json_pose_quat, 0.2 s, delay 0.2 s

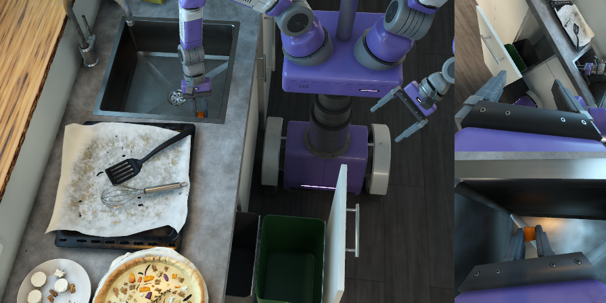R 234 -458 647, 43 10 -90, 22 -97 0, 25. L 388 114 898, 33 -66 -68, -65 -68 35, 94. Camera 1238 -130 2164, -49 -12 -86, -13 99 -7
{"right": {"position": [0.234, -0.458, 0.647], "rotation": [0.025, -0.968, -0.109, -0.222], "gripper": 0.025}, "left": {"position": [0.388, 0.114, 0.898], "rotation": [0.289, 0.872, -0.280, 0.280], "gripper": 0.094}}

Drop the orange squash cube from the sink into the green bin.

{"right": {"position": [0.236, -0.456, 0.689], "gripper": 0.022}}
